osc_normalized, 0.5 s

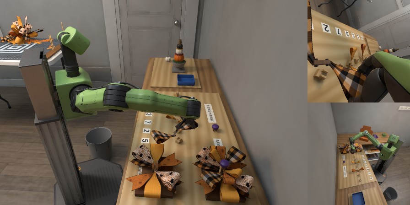R 522 -394 952, 49 6 -87, -6 100 4, 46, tips 16 16 124, 24 78 125, 7 77 125, -10 42 56. Base. Camera 59 -1089 1593, 31 78 -54, 93 -37 0

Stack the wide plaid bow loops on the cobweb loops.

[-0.192, 0.017, 0.072, 0.013, -0.050, 0.463, 0.34, 0.000, 0.000, 0.000, 0.000, 0.000, 0.000, 0.000, 0.000, 0.000, 0.000, 0.000, 0.000, 0.000, 0.000, 0.000]
